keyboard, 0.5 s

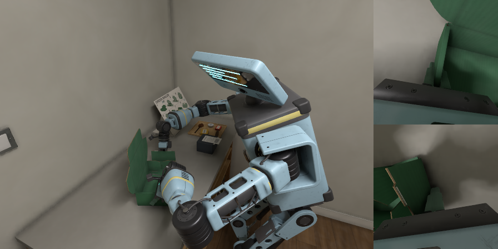R -153 738 1020, -1 97 -24, 6 24 97, 0. L -173 727 680, -54 84 1, 3 1 100, 9. Base. Camera 754, -1 44 90, 100 2 0

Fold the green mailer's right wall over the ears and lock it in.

R> a1 r32 s13 i3 L> x9
